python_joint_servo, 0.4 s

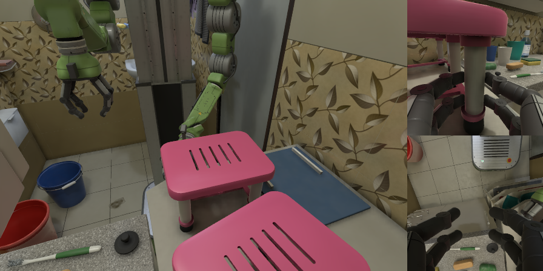R joints 1 -60 88 90 105 165 13, 334 -204 232, 0 0 -100, 0 100 0, 39, tips 18 -28 147, 18 27 146, -18 27 146, -18 -27 146. L joints -42 -19 3 75 30 45 43, 451 0 67, 95 -31 0, -31 -95 -1, 20, tips 19 17 145, 18 -19 146, -18 -19 145, -18 17 145. Torso joints 839. Base. Camera 901 2 487, -82 15 -55, 18 98 -1
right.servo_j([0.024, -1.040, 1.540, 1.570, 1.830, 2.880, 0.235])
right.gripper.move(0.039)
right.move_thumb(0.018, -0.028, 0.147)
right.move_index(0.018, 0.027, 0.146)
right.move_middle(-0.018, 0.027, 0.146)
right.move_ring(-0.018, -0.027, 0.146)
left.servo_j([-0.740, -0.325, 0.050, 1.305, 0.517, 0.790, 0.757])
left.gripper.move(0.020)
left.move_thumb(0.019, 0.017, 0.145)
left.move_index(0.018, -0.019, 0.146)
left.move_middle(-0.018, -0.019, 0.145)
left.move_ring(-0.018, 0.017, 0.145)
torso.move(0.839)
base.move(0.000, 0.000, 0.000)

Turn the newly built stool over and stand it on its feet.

right.servo_j([0.024, -1.041, 1.541, 1.569, 1.830, 2.880, 0.235])
right.gripper.move(0.040)
right.move_index(0.018, 0.028, 0.146)
right.move_middle(-0.018, 0.028, 0.146)
right.move_ring(-0.018, -0.028, 0.146)
left.servo_j([-0.743, -0.325, 0.050, 1.303, 0.520, 0.791, 0.756])
left.gripper.move(0.028)
left.move_thumb(0.018, 0.022, 0.145)
left.move_index(0.018, -0.022, 0.146)
left.move_middle(-0.018, -0.022, 0.146)
left.move_ring(-0.018, 0.020, 0.146)
